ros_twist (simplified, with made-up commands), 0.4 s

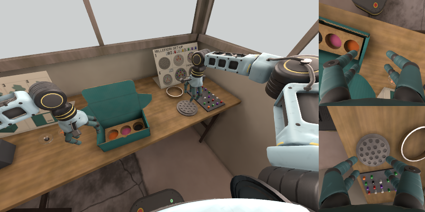R 560 -337 929, 0 0 -100, 100 0 0, 61, tips 19 -39 131, 19 39 131, -19 39 131, -19 -39 131. L 437 223 930, 0 -1 -100, -42 91 -1, 62, tips 18 39 131, 19 -39 131, -19 -38 131, -19 38 131. Base. Camera 131 -21 1351, 66 -18 -73, -26 -97 0

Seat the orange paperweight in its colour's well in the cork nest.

right_twist: {linear: {x: 0.000, y: 0.001, z: 0.000}, angular: {x: 0.00, y: 0.00, z: 0.00}}
right_gripper: {position: 0.062}
right_thumb: {thumb_x: 0.000, thumb_y: 0.000, thumb_z: 0.000}
right_index: {index_x: 0.000, index_y: 0.000, index_z: 0.000}
right_middle: {middle_x: 0.000, middle_y: 0.000, middle_z: 0.000}
right_ring: {ring_x: 0.000, ring_y: 0.000, ring_z: 0.000}
left_twist: {linear: {x: 0.024, y: 0.217, z: -0.002}, angular: {x: 0.00, y: -0.01, z: 0.64}}
left_gripper: {position: 0.062}
left_thumb: {thumb_x: 0.000, thumb_y: 0.009, thumb_z: 0.001}
left_index: {index_x: 0.000, index_y: -0.015, index_z: 0.001}
left_middle: {middle_x: 0.000, middle_y: -0.019, middle_z: 0.001}
left_ring: {ring_x: 0.000, ring_y: 0.019, ring_z: 0.002}
cmd_vel: {linear: {x: 0.000, y: 0.000}, angular: {z: 0.000}}
